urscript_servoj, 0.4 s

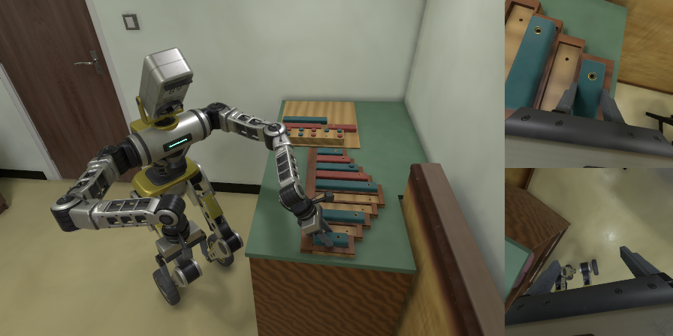R joints 101 42 -91 85 -82 97 -137, 502 -229 899, 0 0 -100, 0 -100 0, 110. L joints 91 13 -99 52 -119 78 84, 671 186 822, 43 37 -82, 65 -76 0, 43. Torso joints 270. Base. Camera 1097 -426 1652, -64 49 -60, 65 76 -7
servoj([1.7632, 0.7388, -1.5858, 1.4778, -1.4391, 1.6980, -2.3949]) # right
rq_move(0) # right
servoj([1.5847, 0.2350, -1.7310, 0.9136, -2.0717, 1.3640, 1.4730]) # left
rq_move(156) # left
set_torso([0.270])
set_base([0.000, 0.000, 0.0000])

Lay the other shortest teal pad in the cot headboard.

servoj([1.7626, 0.7372, -1.5861, 1.4750, -1.4392, 1.6979, -2.3962]) # right
servoj([1.5695, 0.2234, -1.7122, 0.8602, -2.0351, 1.3543, 1.4250]) # left
rq_move(179) # left
set_base([0.000, 0.000, -0.0004])
